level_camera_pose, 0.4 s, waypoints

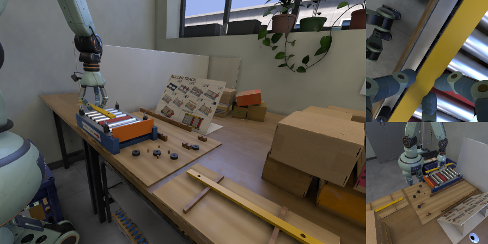R -369 213 720, 0 100 -1, 68 1 73, 21, tips 0 -22 147, 12 11 144, -13 11 144. Base. Camera 1108, 2 34 94, 100 -6 0
R408553430500600499568501573021t500500500i500500500m500500500 B500500500

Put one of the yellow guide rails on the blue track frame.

R407553428494600499567504574006t500511496i494493496m505493497
